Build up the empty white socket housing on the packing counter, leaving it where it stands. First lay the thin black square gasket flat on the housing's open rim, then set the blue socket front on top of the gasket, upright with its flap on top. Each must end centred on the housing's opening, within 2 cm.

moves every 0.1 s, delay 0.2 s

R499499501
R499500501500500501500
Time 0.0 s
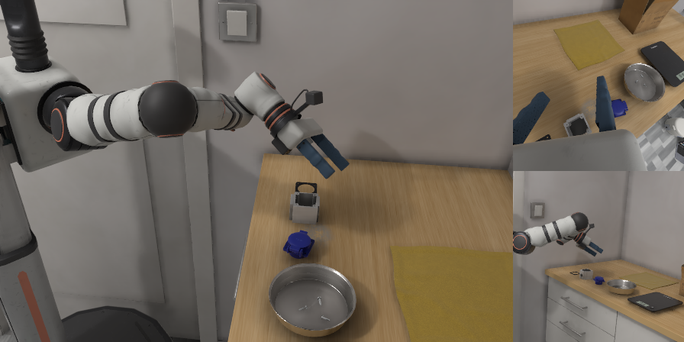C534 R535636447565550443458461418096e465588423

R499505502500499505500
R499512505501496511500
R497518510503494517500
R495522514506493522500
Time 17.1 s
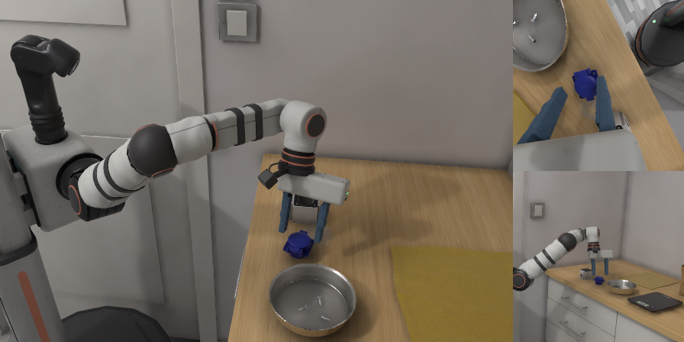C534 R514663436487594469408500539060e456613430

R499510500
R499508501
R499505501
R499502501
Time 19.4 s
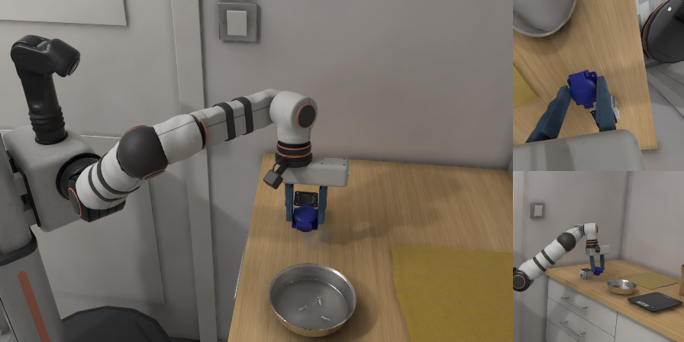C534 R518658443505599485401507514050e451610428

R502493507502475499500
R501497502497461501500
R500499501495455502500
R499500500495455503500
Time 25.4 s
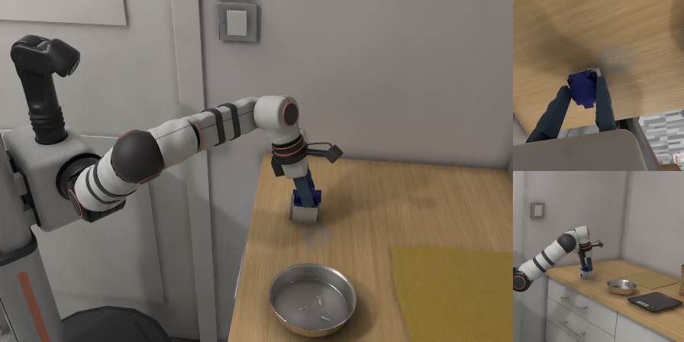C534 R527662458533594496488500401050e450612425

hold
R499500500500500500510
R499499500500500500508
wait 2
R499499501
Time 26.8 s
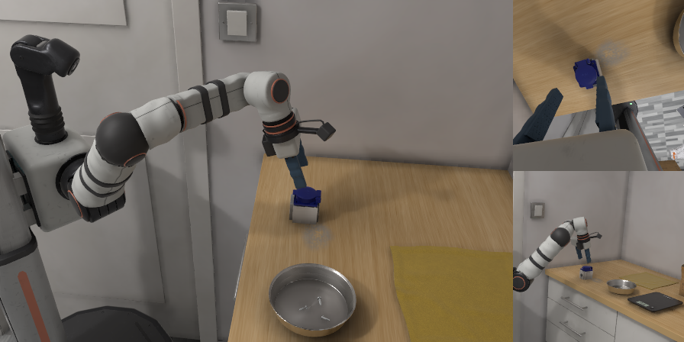C534 R522648458533594496488500401075e443604429

R498494501
hold
hold
hold
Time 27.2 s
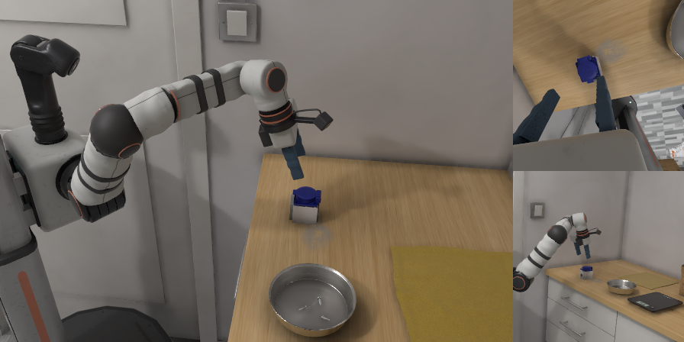C534 R521645458533594496488500401075e442603431

hold
hold
hold
hold
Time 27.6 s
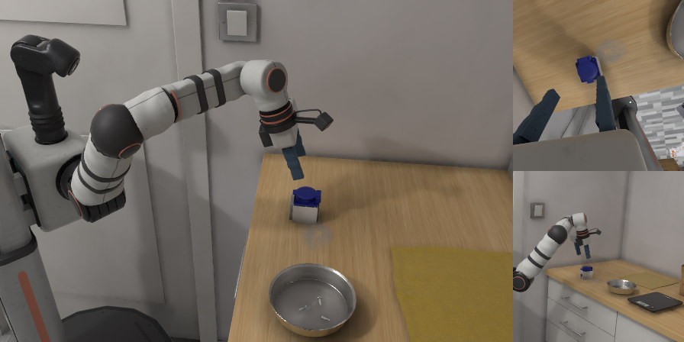C534 R521645458533594496488500401075e442603431

hold
hold
hold
hold
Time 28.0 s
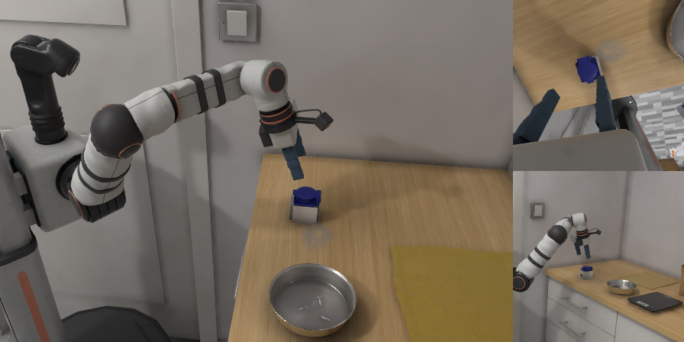C534 R521645458533594496488500401075e442603431

done
